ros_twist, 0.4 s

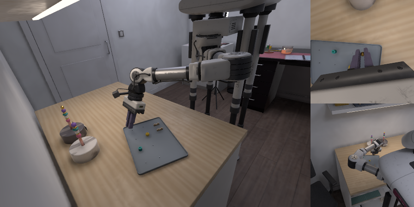R 778 -80 60, 41 -5 -91, -14 -99 -1, 12. Base. Camera 1066 414 458, -60 -64 -48, -69 71 -9

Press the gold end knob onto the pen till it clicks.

twist: {linear: {x: 0.141, y: -0.050, z: 0.161}, angular: {x: 0.00, y: 0.00, z: -0.02}}
gripper: {position: 0.000}
cmd_vel: {linear: {x: 0.000, y: 0.000}, angular: {z: 0.000}}
